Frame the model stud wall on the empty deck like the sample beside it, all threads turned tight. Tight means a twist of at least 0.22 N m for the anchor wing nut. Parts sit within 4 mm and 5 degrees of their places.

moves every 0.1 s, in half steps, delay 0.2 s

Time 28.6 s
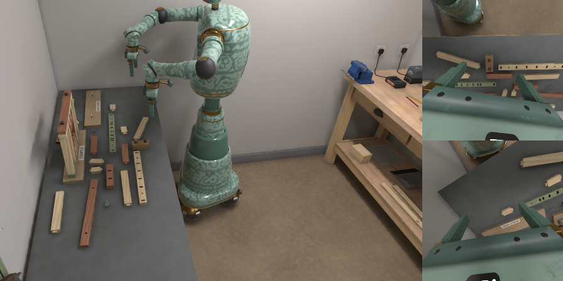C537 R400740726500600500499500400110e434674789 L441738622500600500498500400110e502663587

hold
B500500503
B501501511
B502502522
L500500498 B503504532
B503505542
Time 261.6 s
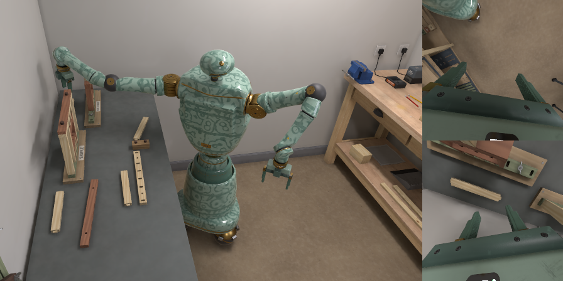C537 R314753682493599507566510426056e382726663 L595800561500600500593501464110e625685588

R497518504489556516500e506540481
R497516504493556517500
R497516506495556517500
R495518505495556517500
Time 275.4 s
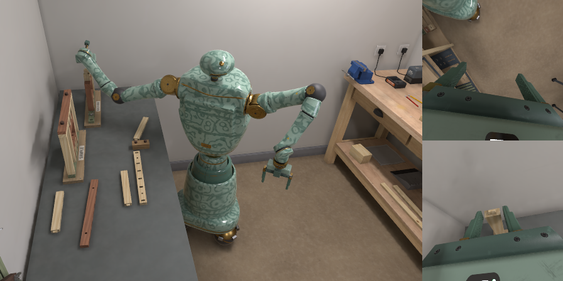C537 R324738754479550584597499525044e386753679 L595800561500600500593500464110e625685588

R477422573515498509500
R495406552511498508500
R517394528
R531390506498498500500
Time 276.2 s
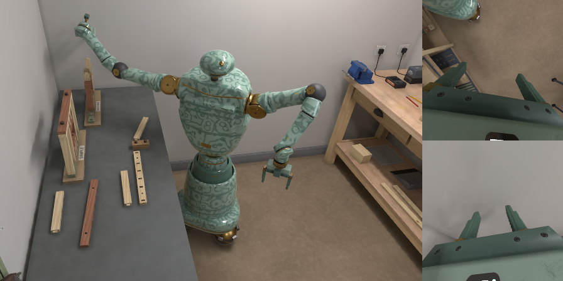C537 R324701771477543587597502525056e387722697 L595800561500600500593500464110e625685588

R496518420491500494500
R500526423
R504522444
R505512472
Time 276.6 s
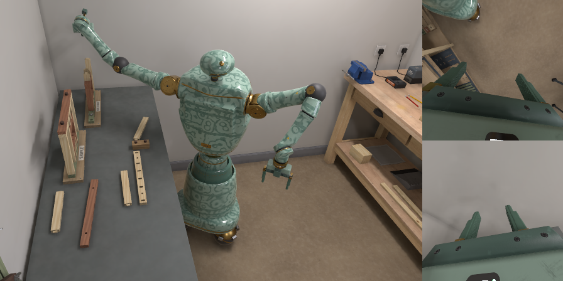C537 R324698759479549584597499525056e387718697 L595800561500600500593500464110e625685588

R504504491
hold
hold
R500500502
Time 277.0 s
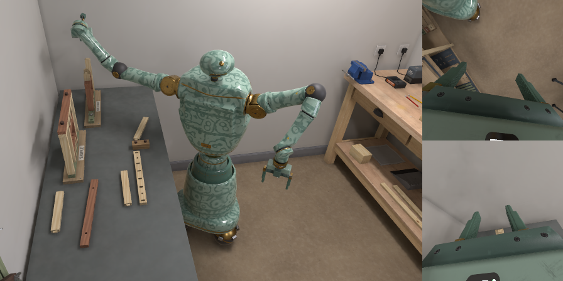C537 R325700752479550584597499525056e386724695 L595800561500600500593500464110e625685588

hold
hold
B503502501
B506504502
B510506504
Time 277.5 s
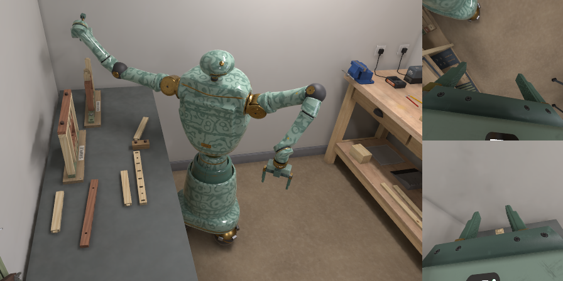C537 R325700752479550584597499525056e386724695 L595800561500600500593500464110e625685588

B513508505
B517510506
B520511507
B523513509
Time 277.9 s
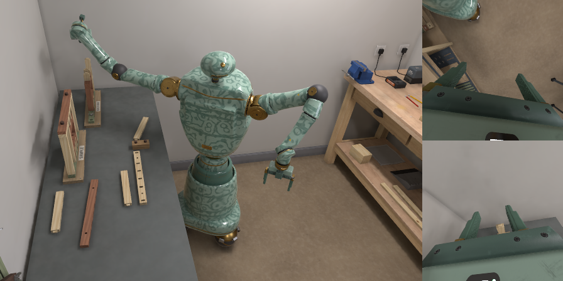C537 R325700745478550584597499526056e387724689 L597800557500600500594500465110e627685584

B525515510
B527517511
B529518511
B531519511
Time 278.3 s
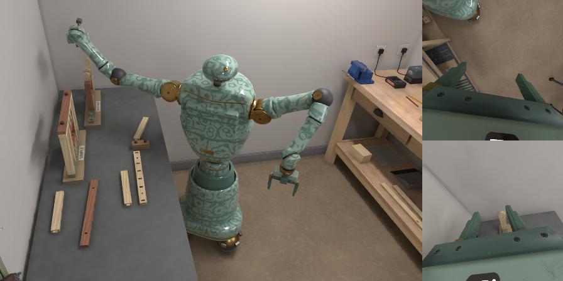C537 R325701729476550583596499528056e388724675 L602800548500600500595500467110e631685576

B532519512
B533519513
B533520513
B533520512
